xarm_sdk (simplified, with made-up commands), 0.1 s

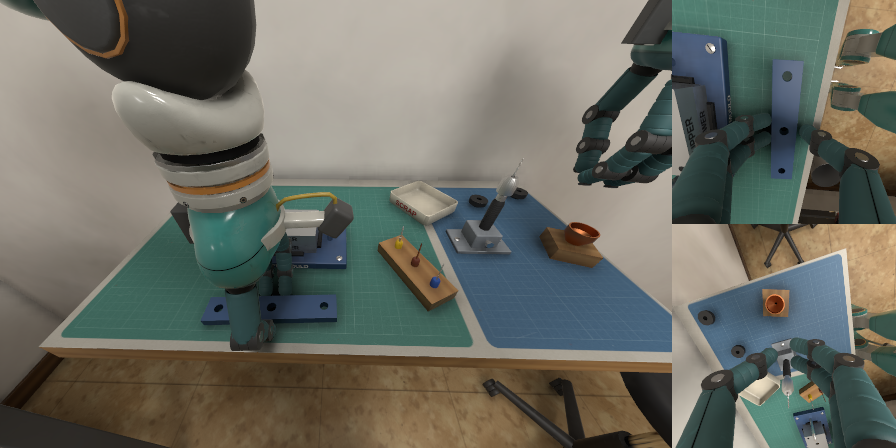R 417 -282 133, -1 1 -100, -97 26 1, 13, tips 0 -16 145, 12 14 146, -12 15 147. L 323 70 17, 2 0 -100, -100 -2 -2, 31, tips 0 26 145, 12 -22 147, -12 -22 147. Base. Head 0 40. Camera 192 0 240, 76 0 -64, 0 -100 0
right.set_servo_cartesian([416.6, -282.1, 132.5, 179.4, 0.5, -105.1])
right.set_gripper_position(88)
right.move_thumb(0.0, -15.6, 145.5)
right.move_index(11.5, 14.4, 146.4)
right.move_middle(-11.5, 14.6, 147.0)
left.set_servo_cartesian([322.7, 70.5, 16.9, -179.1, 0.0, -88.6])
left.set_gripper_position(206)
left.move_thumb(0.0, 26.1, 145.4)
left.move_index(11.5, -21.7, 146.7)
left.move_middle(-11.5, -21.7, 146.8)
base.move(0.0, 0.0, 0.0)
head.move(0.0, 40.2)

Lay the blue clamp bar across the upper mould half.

right.set_servo_cartesian([417.1, -282.2, 132.6, 179.5, 0.5, -104.9])
right.set_gripper_position(90)
right.move_thumb(0.0, -15.4, 145.4)
right.move_index(11.5, 14.2, 146.4)
right.move_middle(-11.5, 14.9, 147.0)
left.set_servo_cartesian([324.6, 70.9, 14.7, -178.6, 0.0, -88.5])
left.set_gripper_position(81)
left.move_thumb(0.0, 21.5, 145.3)
left.move_index(11.5, -16.7, 146.7)
left.move_middle(-11.5, -16.9, 146.9)
base.move(-0.2, 0.0, 0.0)
